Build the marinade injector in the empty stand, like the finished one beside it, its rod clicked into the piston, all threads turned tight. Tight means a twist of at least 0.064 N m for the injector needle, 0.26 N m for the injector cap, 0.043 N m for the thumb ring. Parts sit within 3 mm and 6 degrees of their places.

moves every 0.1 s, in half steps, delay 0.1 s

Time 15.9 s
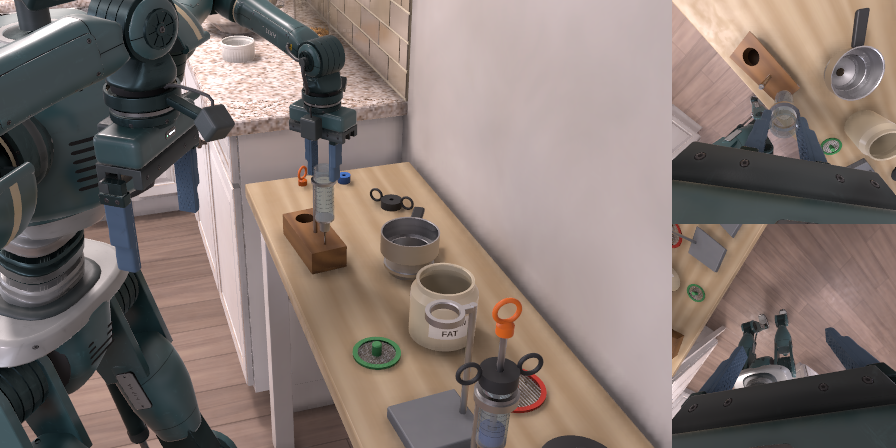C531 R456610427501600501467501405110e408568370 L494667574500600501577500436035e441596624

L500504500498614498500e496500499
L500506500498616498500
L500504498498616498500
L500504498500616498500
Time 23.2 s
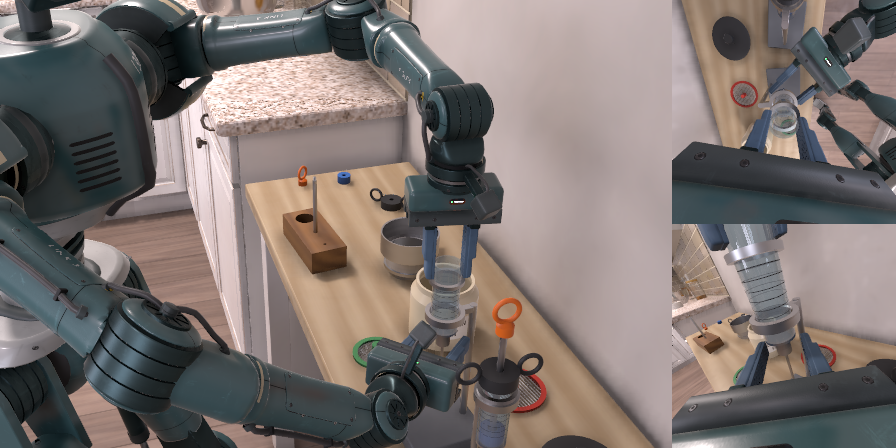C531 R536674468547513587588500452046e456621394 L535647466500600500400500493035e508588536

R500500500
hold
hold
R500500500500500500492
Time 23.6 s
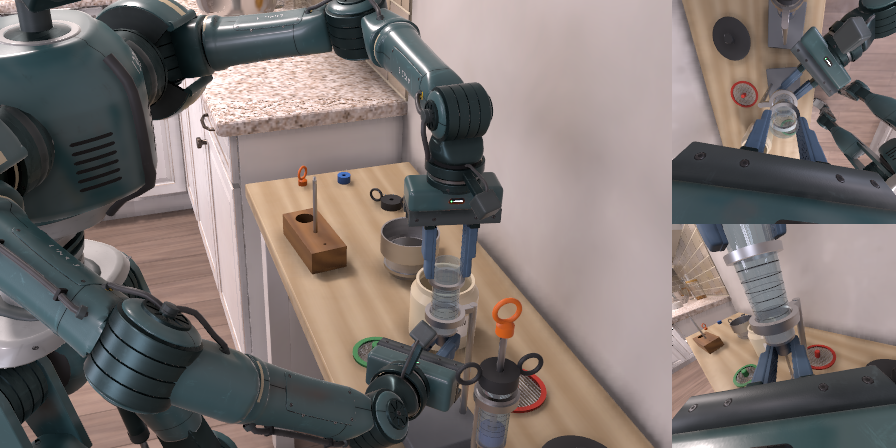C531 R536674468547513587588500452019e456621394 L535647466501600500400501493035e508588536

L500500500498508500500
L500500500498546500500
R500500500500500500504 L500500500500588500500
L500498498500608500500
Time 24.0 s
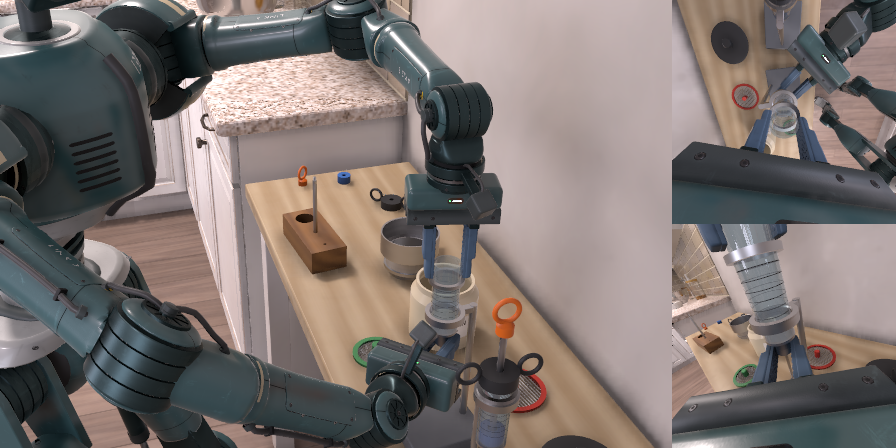C531 R536674468547514587588500452018e456621394 L535647466500600499400501507035e508588536

L500498500500612500500
L500500500500614500500
L500500500498614500500
L500500500500614500500
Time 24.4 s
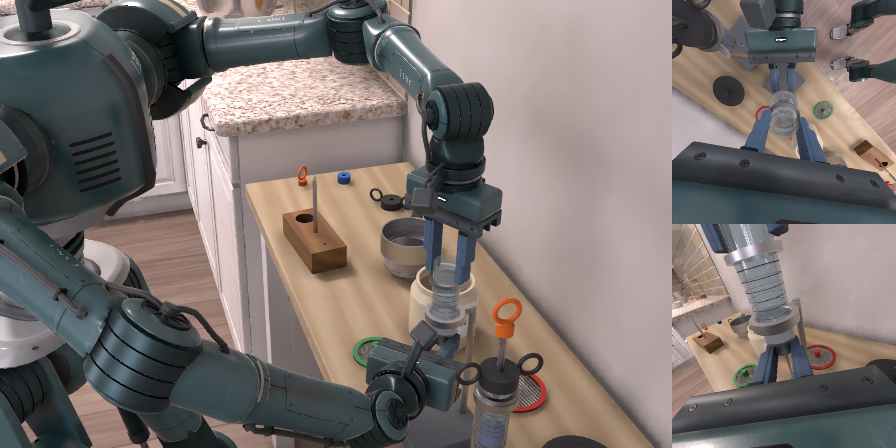C531 R536674468547513587588500452018e456621394 L535647466500600500436500577035e508590536

L500498500500614500500
L500498500500614500500e500500500
L500500500500614500500
L500500498500614500500
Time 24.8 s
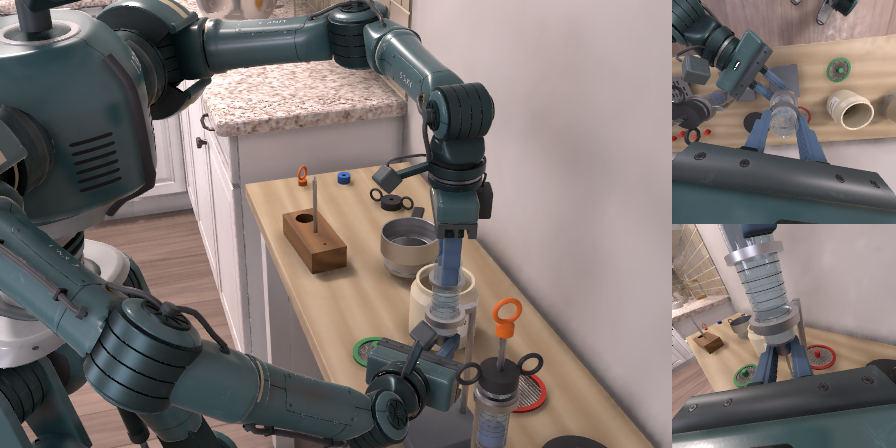C531 R536674468547513587588500452018e456621394 L535647466500600500513500599035e508591536

L500500498500614502500
L500498498500614502500
L500500500498614500500
L500500500498614500500
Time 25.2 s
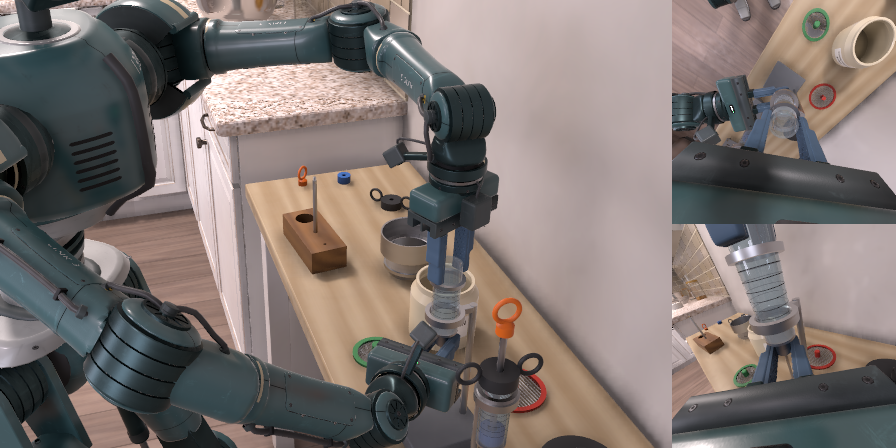C531 R536674468547513587588500452018e456621394 L535647466500600501582500557035e508592535

L500498498500614500500
L500498498500614500500
L498500498500614500500
L498500498498614500500
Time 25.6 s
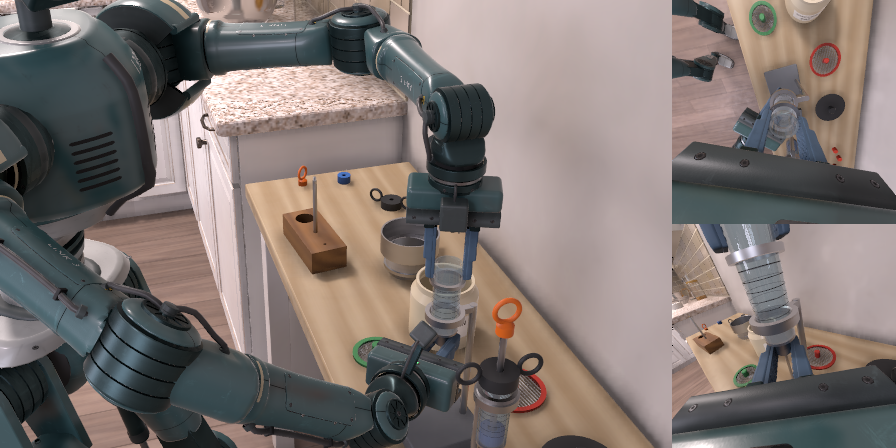C531 R536674468547513587588500452018e456621394 L535647466500600501597500477035e509594535

L498498498500614502500
L500498498500614502500
L500500498500614500500
L498500500498616500500
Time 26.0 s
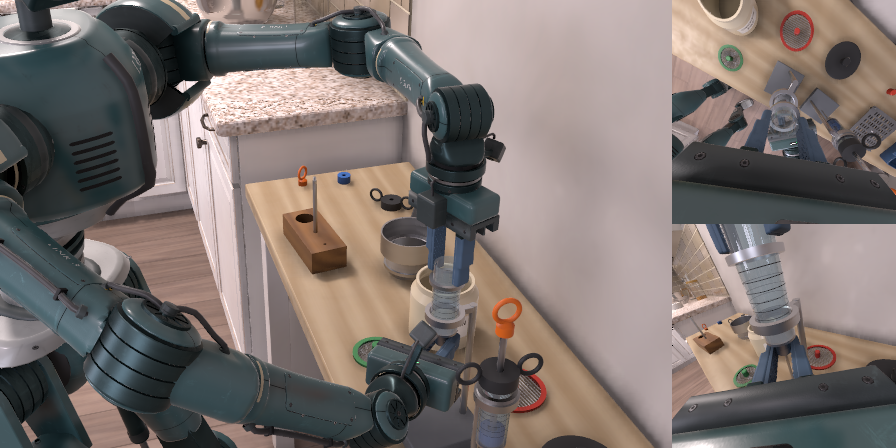C531 R536673468547513587588500452018e456621394 L535647466500600501549500413035e509595535

L498498500498616500500
L498498498500614500500
L500498498500614500500
L500500498500614500500
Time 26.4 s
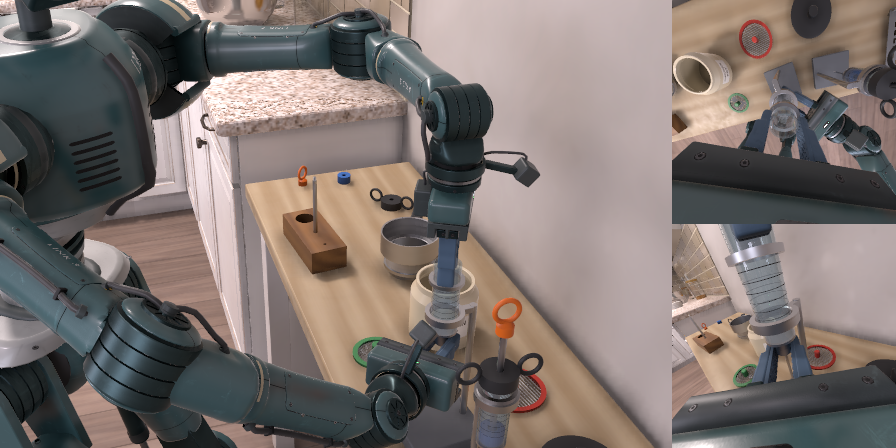C531 R536674468547513587588500452018e456620394 L535647466501600500468500405035e509595536

R500500500500500500510 L500500500498606500500
R500500500500500500508 L498498500498568500500
hold
L500500498500504500500
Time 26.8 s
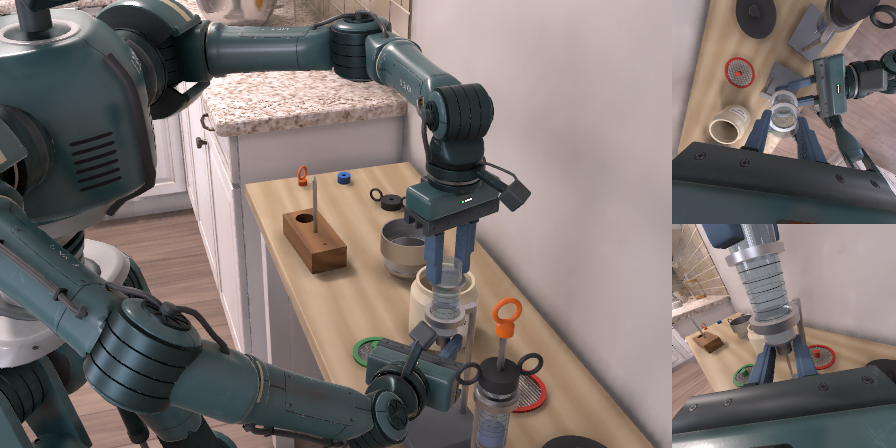C531 R536674468547513587588500452026e456621394 L535647466500600500414500448035e509596536

L500500498500494500500
L500500498500456500500
L500500498498414500500e500494500
L500500500498394500500
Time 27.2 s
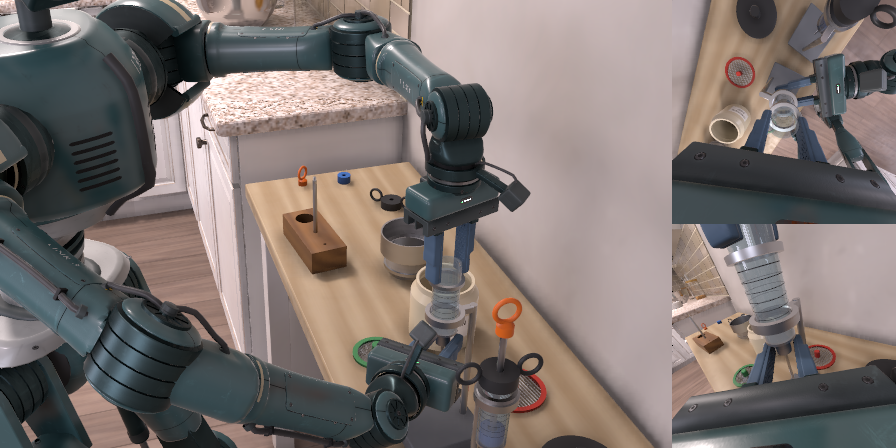C531 R536674468547513587588500452026e456621394 L535647466501600500420501440035e509596536

L500498500498392502500
L500498500498390502500
L500500498500390500500
L498500498500392500500
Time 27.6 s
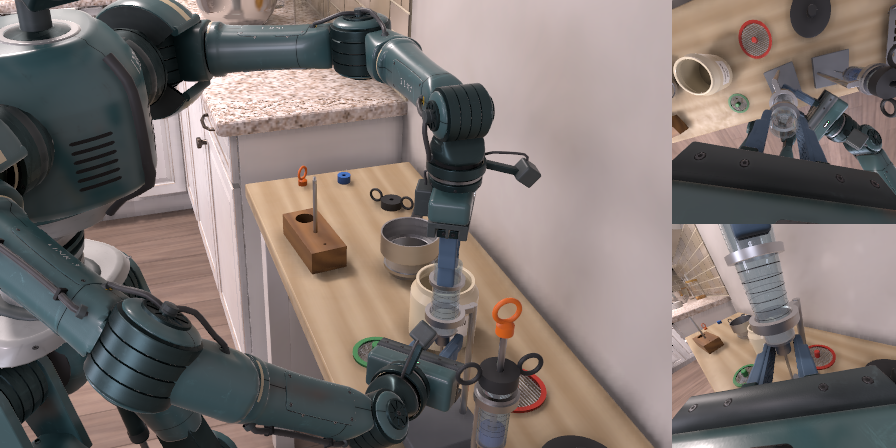C531 R536674468547513587588500452026e456621394 L535647466500600500487500401035e509595536

L500500498498392500500
L500498500498390500500
L500498500498390502500e498488502
L500500500500390502500
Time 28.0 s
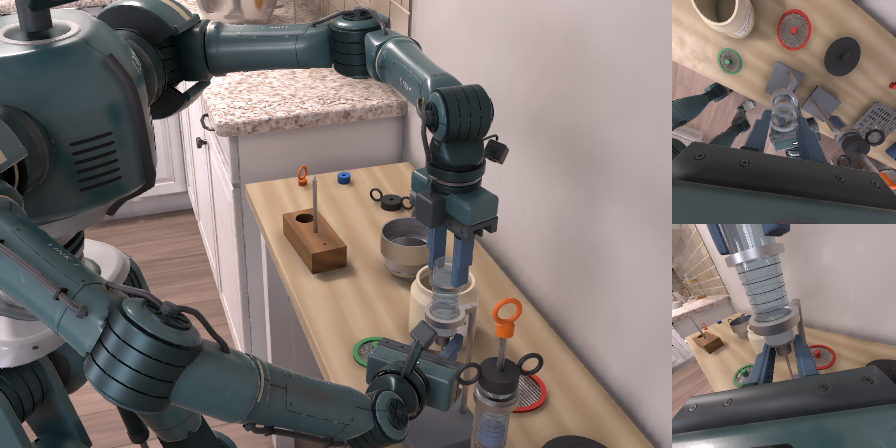C531 R536674468547513587588500452026e456621394 L535647466500600500561500421035e509595536

L500500500500390500500
L500500500500390500500
L500500500500392500500
L500500502500392500500
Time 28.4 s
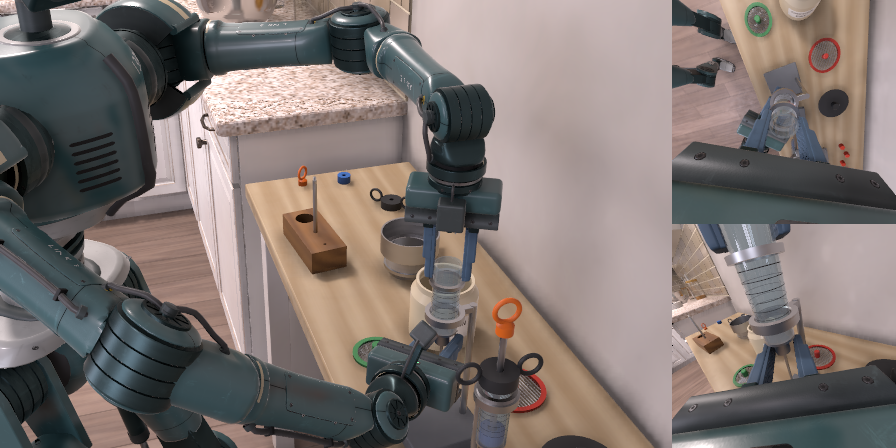C531 R536674468547513587588500452026e456621394 L535647466500600500599500489035e508593536

L498498500500390500500
L498498500500390502500
L498500500500390502500
L498500500500390502500
